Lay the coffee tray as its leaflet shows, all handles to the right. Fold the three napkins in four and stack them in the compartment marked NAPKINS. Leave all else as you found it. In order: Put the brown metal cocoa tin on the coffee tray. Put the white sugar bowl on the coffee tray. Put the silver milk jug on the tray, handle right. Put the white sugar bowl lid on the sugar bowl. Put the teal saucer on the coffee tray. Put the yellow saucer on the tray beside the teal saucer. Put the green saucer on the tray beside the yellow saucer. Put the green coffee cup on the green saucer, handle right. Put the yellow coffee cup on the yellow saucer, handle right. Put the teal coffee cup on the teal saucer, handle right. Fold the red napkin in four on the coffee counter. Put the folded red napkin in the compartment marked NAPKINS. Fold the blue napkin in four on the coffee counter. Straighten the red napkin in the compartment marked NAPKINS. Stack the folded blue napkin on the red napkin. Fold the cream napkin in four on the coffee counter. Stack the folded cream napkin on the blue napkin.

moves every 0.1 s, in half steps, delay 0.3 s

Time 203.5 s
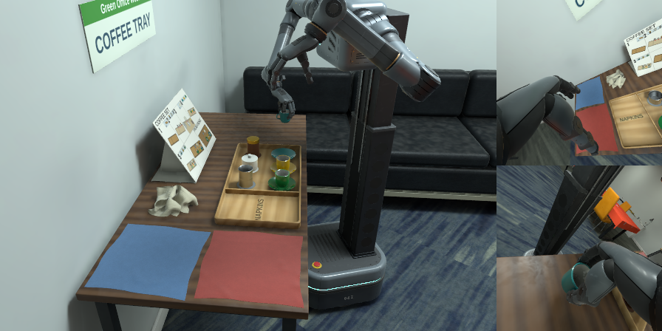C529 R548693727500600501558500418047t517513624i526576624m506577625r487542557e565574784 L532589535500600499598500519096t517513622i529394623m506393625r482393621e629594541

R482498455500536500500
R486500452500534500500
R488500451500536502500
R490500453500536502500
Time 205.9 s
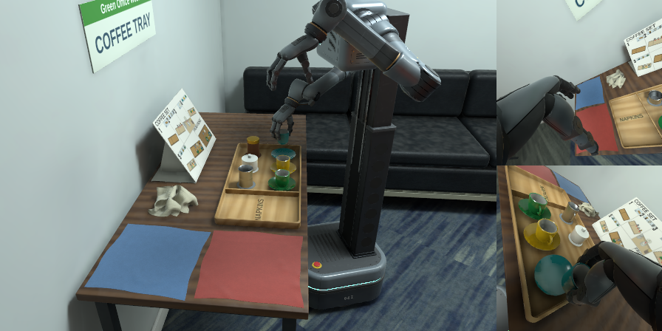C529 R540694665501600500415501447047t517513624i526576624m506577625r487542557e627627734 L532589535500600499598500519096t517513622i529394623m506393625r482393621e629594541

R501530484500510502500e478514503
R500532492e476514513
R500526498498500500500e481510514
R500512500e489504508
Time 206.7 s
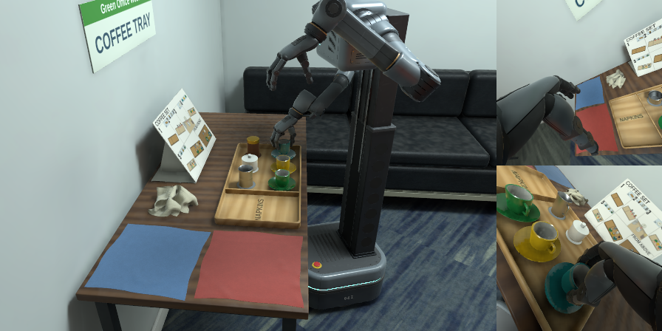C529 R541701657500600500405500468047t517513624i526576624m506577625r487542557e624630726 L532589535500600499598500519096t517513622i529394623m506393625r482393621e629594541

R498502500e493504504
R500506500e486506509
R502508498e484506512
R500506498e484506512
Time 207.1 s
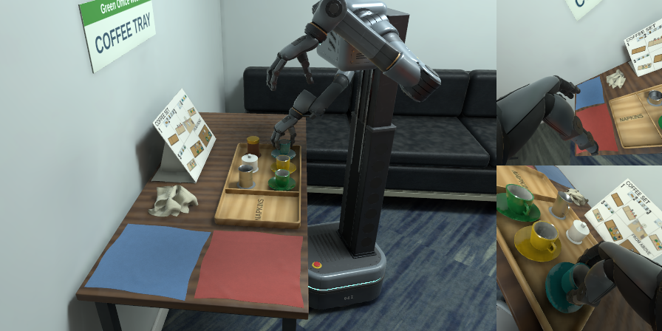C529 R541701656500600500405500468047t517513624i526576624m506577625r487542557e624630727 L532589534500600499598501519096t517513622i529394623m506393625r482393621e629594541

R500506500e489504506
R500506500e496502501
R500506500e498502498
R500504500e498502498
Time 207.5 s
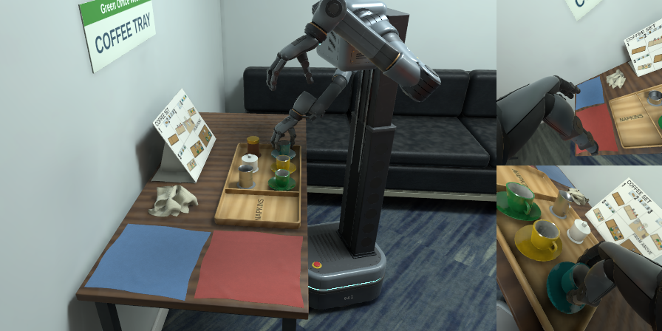C529 R541703656500600500405500468047t517513624i526576624m506577625r487542557e621632729 L532589535500600499598500519096t517513622i529394623m506393625r482393621e629594541

R500504500e498500498
R500504500
R500506500
R500506502
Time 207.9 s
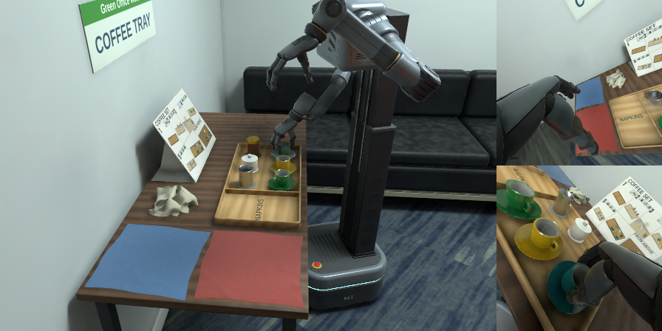C529 R541704656500600500405500468047t517513624i526576624m506577625r487542557e620632729 L532589535500600499598500519096t517513622i529394623m506393625r482393621e629594541

R500500500
hold
R500500500
hold
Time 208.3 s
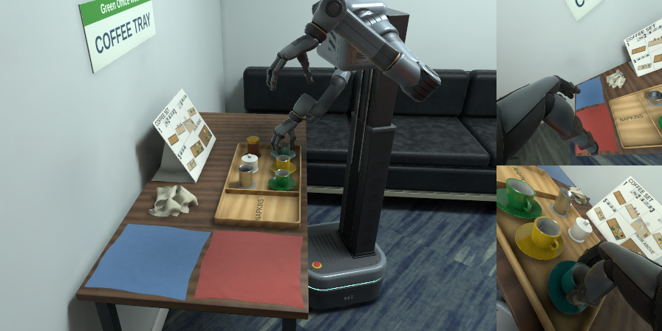C529 R541705656500600500405500468047t517513624i526576624m506576625r487542557e620632729 L532589535500600499598501519096t517513622i529394623m506393625r482393621e629594541

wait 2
R500500502t501513498i500495499m500493498r500501499
Rt500506500i500498500m500497500
Rt500499500i500501500m500501500r500499500
Rt500499500r500499501
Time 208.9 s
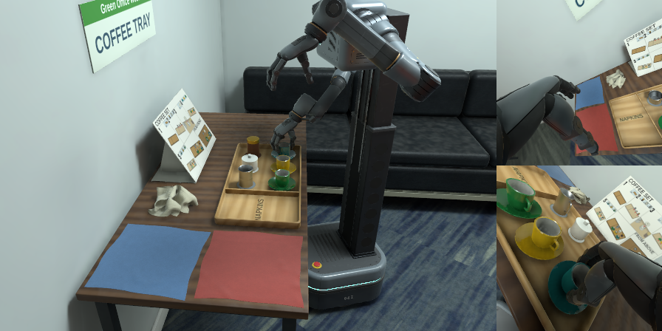C529 R541705656500600500405500468047t517513624i526576624m506576625r487542557e620632729 L532589535500600499598501519096t517513622i529394623m506393625r482393621e629594541

Rt500499500i500502500m500502500
Rt500498500i500502500m500502500
Rt500496500i500504500m500504500
Rt500492500i501510500m500510500r500499504
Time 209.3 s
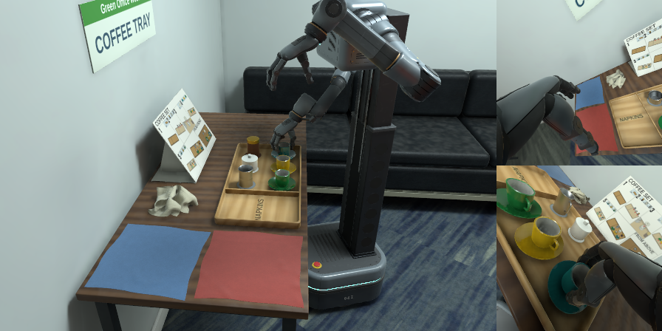C529 R541705656500600500405500468051t517511624i526578624m506579625r487542557e620632729 L532589535500600499598501519096t517513622i529394623m506393625r482393621e629594541

Rt500491500i501512501m500512500r500498506
Rt500494500i501509500r500498506
Rt500498500r500500505
Rr500500504
Ri500501500
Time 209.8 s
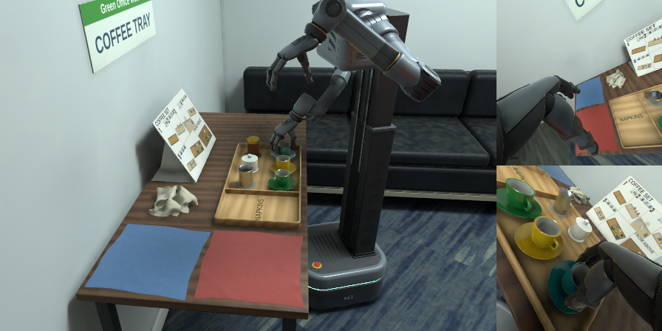C529 R541705656500600500405500468071t517502624i527589625m506589625r487540562e620632729 L532589535500600499598501519096t517513622i529394623m506393625r482393621e629594541

hold
hold
R500488500
R500474500
R502462500
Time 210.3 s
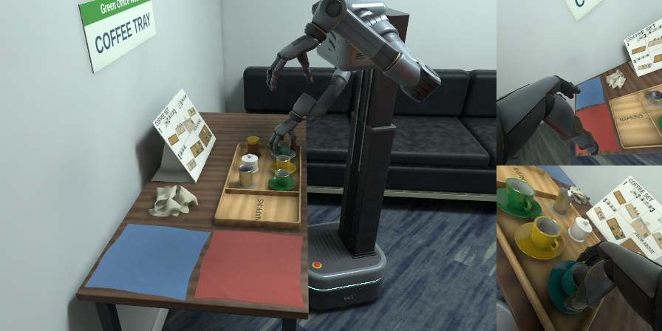C529 R541705656500600500405500468074t516501624i528592625m506592625r487540566e620632729 L532589535500600499598500519096t517513622i529394623m506393625r482393621e629594541

R500452500
R496440503
R489432504
R468438513
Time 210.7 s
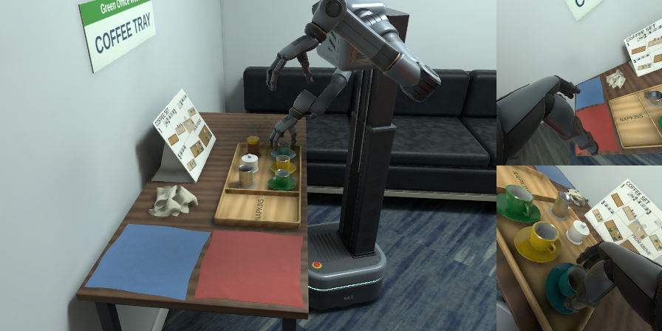C529 R541700656500600499405500468074t516501624i528592625m506592625r487540567e621631730 L532589535500600499598500519096t517513622i529394623m506393625r482393621e629594541

R449446521
R438452527
R436452528
R441450529502502500500
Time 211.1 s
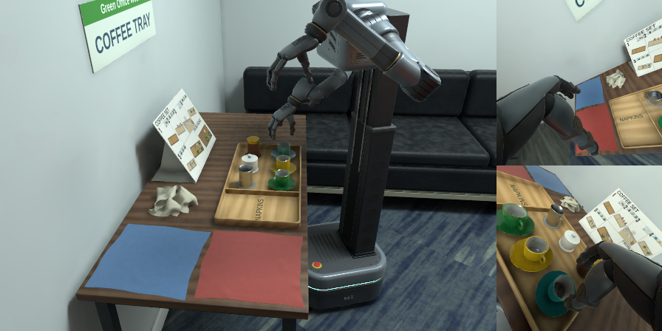C529 R538686657500600499405500468074t516501624i528592625m506592625r487540567e622631730 L532589535500600499598501519096t517513622i529394623m506393625r482393621e629594541

R447444532502504500500
R454440534500506500500
R461436537500506500500e467510501
R465436538500506500500
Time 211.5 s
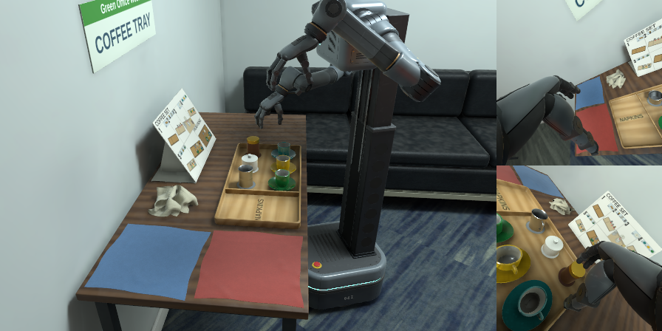C529 R524675664500600500405500469074t516501624i528592625m506592625r487540567e614634730 L532589535500600499598500519096t517513622i529394623m506393625r482393621e629594541

R465434538500506500500
R465434536502508500500
R467434536502508500500
R468438533500506500500e447510503
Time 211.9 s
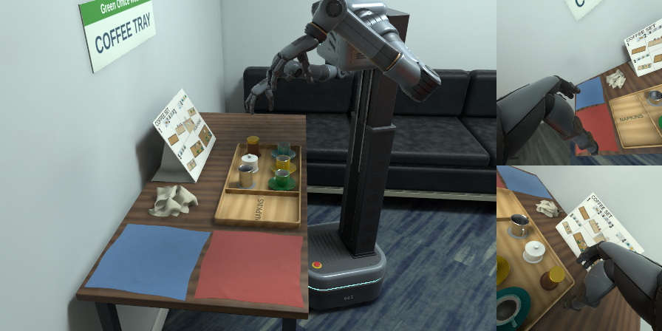C529 R515661671500600500404500473074t516501624i528592625m506592625r487540567e607637730 L532589534500600499598501519096t517513622i529394623m506393625r482393621e629594541

R472444531500504500500e446508507
R475452528502504500500e453506500
R480460523502504500500e456502505
R485470515500504500500e467500507
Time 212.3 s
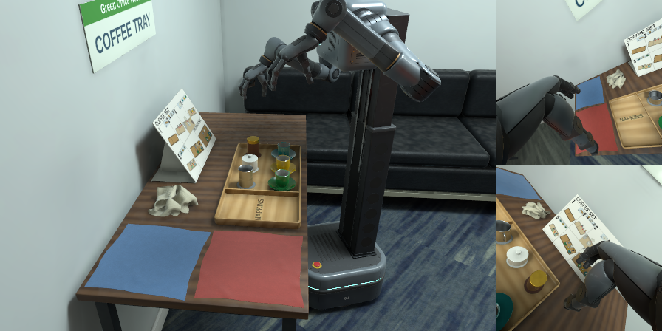C529 R508647679501600500402500478074t516501624i528592625m506592625r487540567e597639728 L532590534500600499598501519096t517513622i529394623m506393625r482393621e629594541

R490478512
R495488505
R498496502
hold
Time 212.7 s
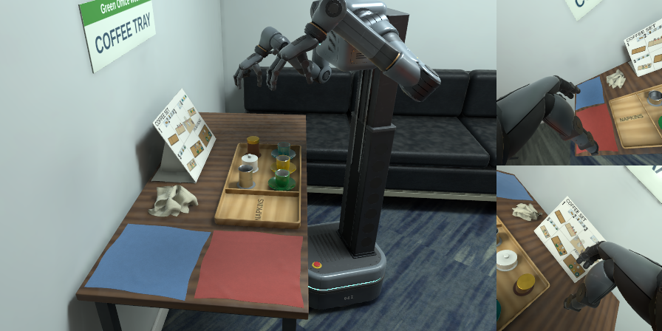C529 R503638684501600500402501481074t516501624i528592625m506592625r487540567e588640729 L532589535500600499598501519096t517513622i529394623m506393625r482393621e629594541

hold
E502500
E519503
E546507
E572511
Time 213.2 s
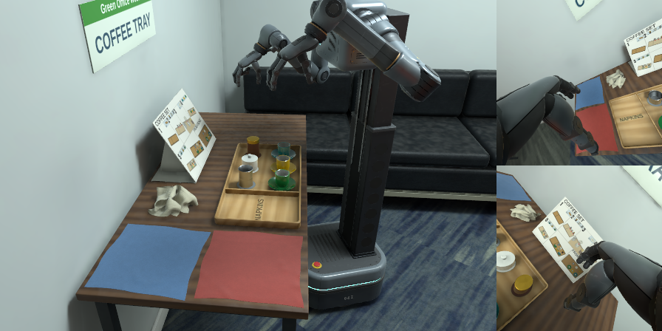C529 R502636685501600500402501481074t516501624i528592625m506592625r487540567e587640729 L532589535500600499598501519096t517513622i529394623m506393625r482393621e629594541

E582512
E570510
hold
hold
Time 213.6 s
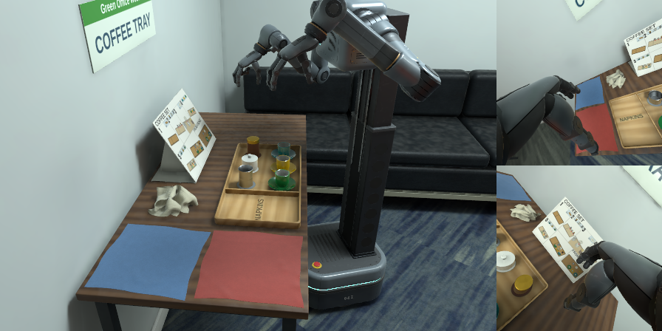C529 R502636685501600500402501481074t516501624i528592625m506592625r487540567e587640729 L532589535500600499598500519096t517513622i529394623m506393625r482393621e629594541

hold
hold
hold
hold
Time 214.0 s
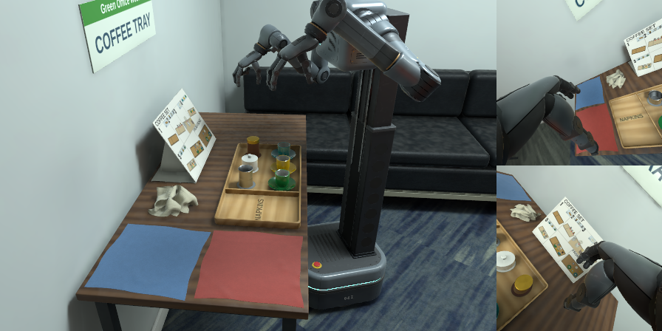C529 R502636685501600500402501481074t516501624i528592625m506592625r487540567e587640729 L532589535500600499598500519096t517513622i529394623m506393625r482393621e629594541

hold
B500500501
B500500506
B500500513
B500500522
R500500498 L502500498 B500500529
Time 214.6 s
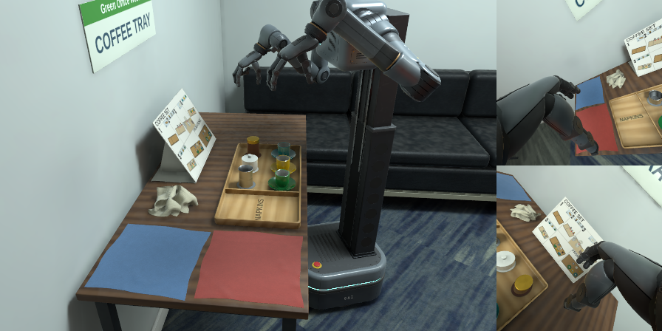C529 R502636685501600500402501481074t516501624i528592625m506592625r487540567e587640729 L532589534500600499598500520096t517513622i529394623m506393625r482393621e629594541

B500500537
L502500499 B500500543
R501498498 B500500549
B500500554
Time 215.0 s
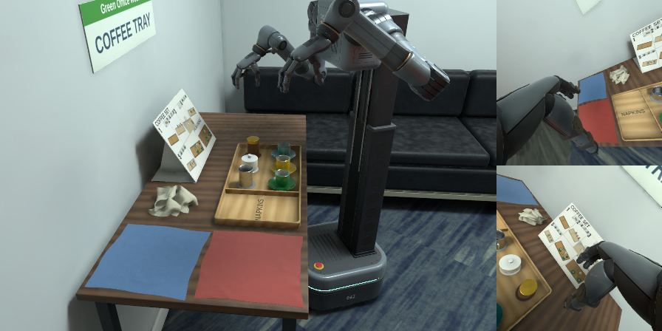C529 R501637677501600500403501474074t516501624i528592625m506592625r487540567e583640727 L542589529500600499596500526096t517513622i529394623m506393625r482393621e636594542

B500500560
L503500499 B500500565
B500500570
B500500574
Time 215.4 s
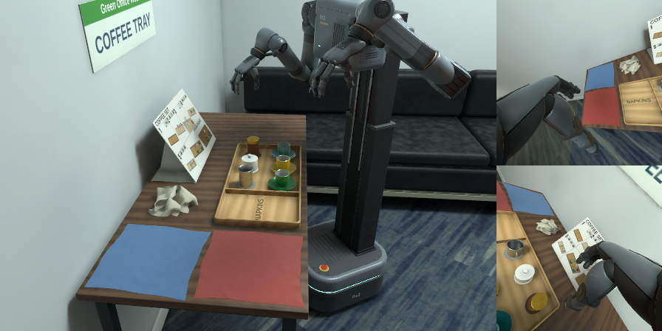C529 R500636659501600500409501459074t516501624i528592625m506592625r487540567e574640722 L564589520500600499591500541096t517513622i529394623m506393625r482393621e654594547

B500500577
R500500500 B500500580
B500500582
B500500583
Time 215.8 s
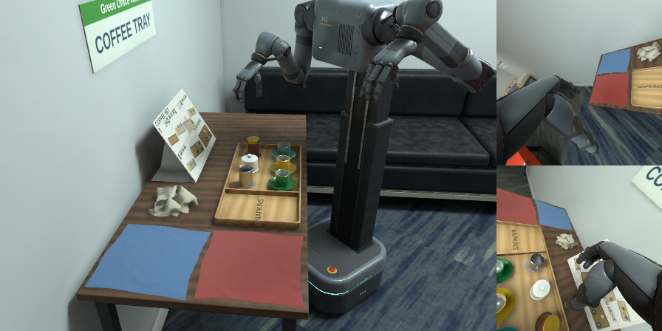C529 R504636635501600500419501441074t516501624i528592625m506592625r487540567e562640712 L596590512500600499580500560096t517513622i529394623m506393625r482393621e677595558

B500500583
L501498502 B500500583
B500500582
B500500580
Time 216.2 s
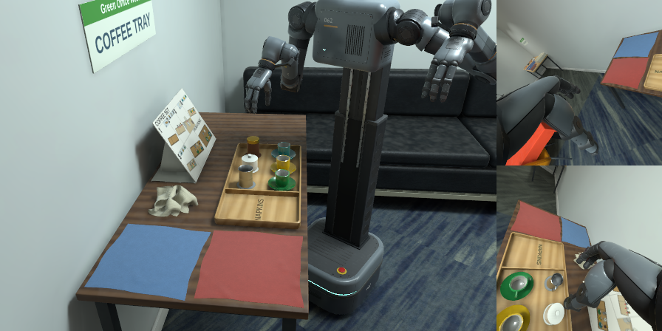C529 R514636608500600501437501423074t516501624i528592625m506592625r487540567e552640698 L634590513500600499563500578096t517513622i529394623m506393625r482393621e701595577

B500500577
L498500501 B500500574
B500500571
B500500567
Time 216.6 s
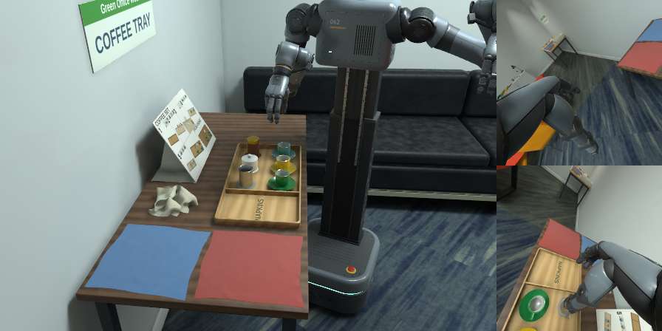C529 R531636586500600501458501409074t516501624i528592625m506592625r487540567e545640682 L671589522500600499542500591096t517513622i529394623m506393625r482393621e720595601

B500500561
B500500555
B500500549
L498500498 B500500543
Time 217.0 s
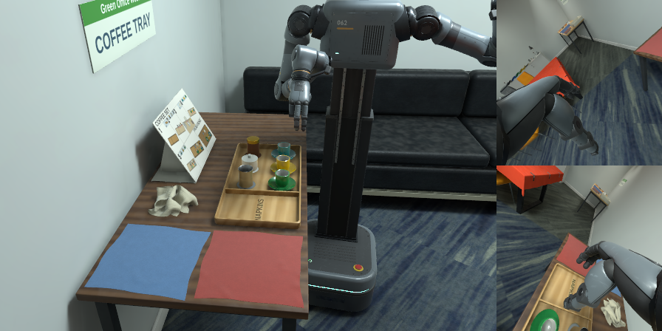C529 R549636570500600501478501402074t516501624i528592625m506592625r487540567e543640667 L699589538500600499522501598096t517513622i529394623m506393625r482393621e731595626

B500500536
R498500502 B500500529
B500500522
R498500500 L498498500 B500500514
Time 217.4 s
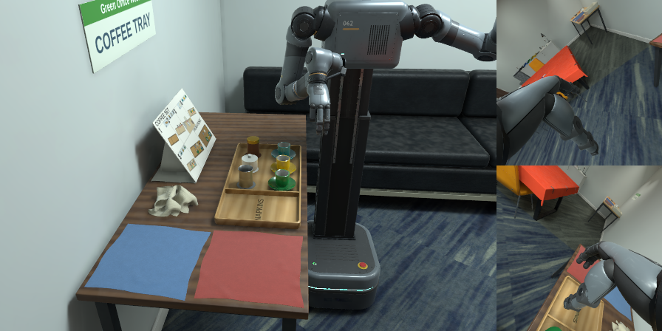C529 R564636562500600501492501400074t516501624i528592625m506592625r487540567e543640656 L717590552501600499507501600096t517513622i529394623m506393625r482393621e735595645

L496498498 B500500506
B502500501
R498500500 B507500499
B513500499
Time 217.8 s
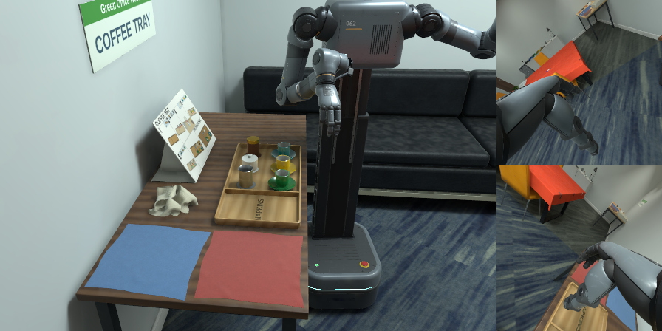C529 R570636559500600501498501400074t516501624i528592625m506592625r487540567e544640651 L723589558501600499501501600096t517513622i529394623m506393625r482393621e736594654

B520500499
B526500500
B531500500
B536500500
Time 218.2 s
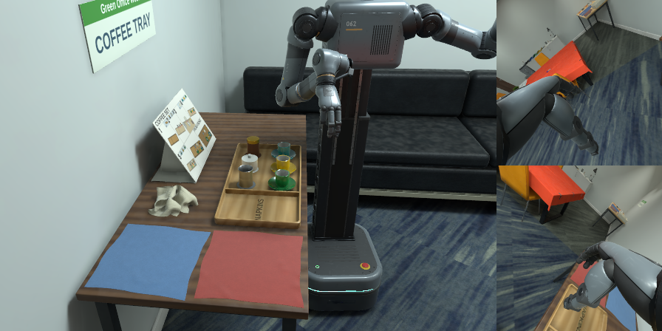C529 R569636556500600500498500400074t516501624i528592625m506592625r487540567e544640648 L723589554501600499501501600096t517513622i529394623m506393625r482393621e736594651

B542500499
B547500499
L500502496 B551500499
B555500499
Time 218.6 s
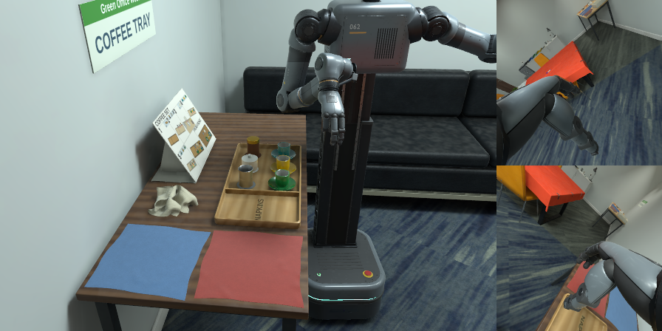C529 R569636541500600500498500400074t516501624i528592625m506592625r487540567e543640635 L722589539501600499501501600096t517513622i529394623m506393625r482393621e736594637

B559500499
B562500499
B565500499
B568500499
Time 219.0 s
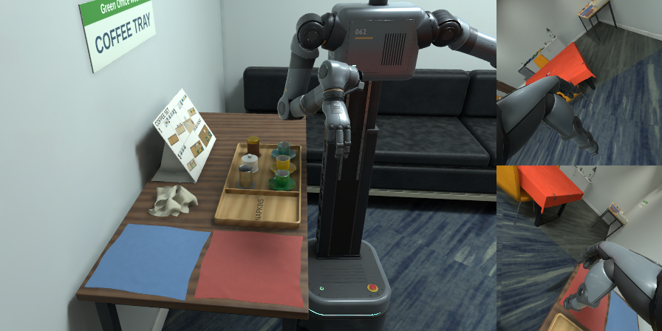C529 R568636518500600500498500400074t516501624i528592625m506592625r487540567e543640613 L722589516501600499502501600096t517513622i529394623m506393625r482393621e736594615

B570500499
B571500499
B572500499
B572500499
